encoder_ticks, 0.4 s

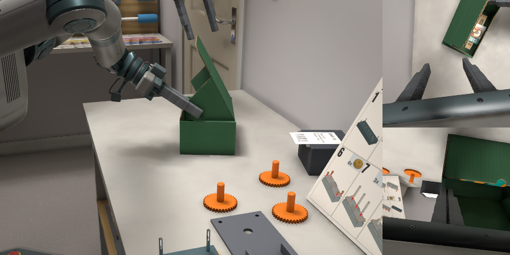R joints 114 -1 -112 117 -134 79 119, 607 141 118, 81 19 -56, -23 97 0, 2. L joints 138 61 -109 108 106 -91 2, 561 375 286, 32 -3 -95, -66 -72 -20, 75. Torso joints 528. Base. Camera 888 -934 501, -25 90 -36, 96 27 1
3344,2032,771,3378,521,2946,3404,2,3619,2737,803,3280,3258,1014,2070,75,528,0,0,2048

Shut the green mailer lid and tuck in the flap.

3344,2032,771,3375,526,2941,3399,0,3565,2615,824,3119,3301,963,1819,75,528,0,0,2048
